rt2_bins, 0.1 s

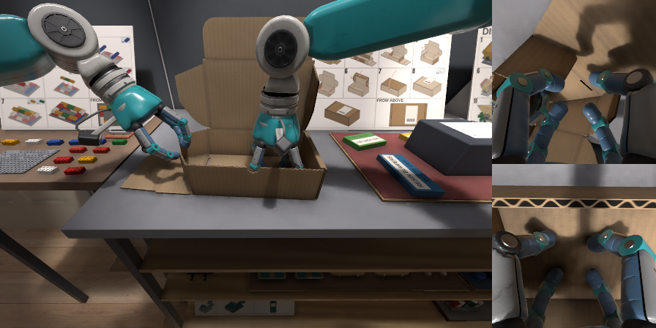R 457 -55 13, 0 -1 -100, 74 67 -1, 47, tips 0 -33 121, 27 0 121, 0 27 121, -26 0 121. L 473 135 56, -2 -57 -82, 5 82 -57, 34, tips 0 29 121, 22 0 119, 0 -18 119, -23 0 120. Base. Head 0 36. Camera 162 0 240, 81 0 -58, 0 -100 0

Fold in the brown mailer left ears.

0 128 128 128 128 128 128 148 128 128 128 128 128 128 128 128 128 128 128 128 128 128 128 128 128 128 90 128 128 128 133 128 127 128 128 128 130 128 128 128 128 128 128 128
